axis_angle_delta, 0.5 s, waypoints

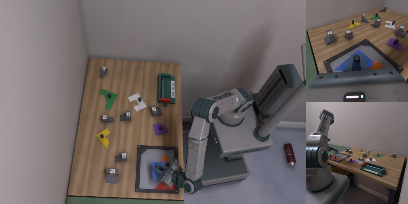R 538 247 78, 56 -63 -54, -71 -70 7, 16. Base. Camera 767 687 1581, -16 -47 -87, -98 19 8

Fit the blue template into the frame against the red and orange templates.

position: -0.9 2.2 -3.7; rotation: -0.11 -0.03 -0.99 6.7; gripper: 0.0
base: 0.0 0.0 0.0
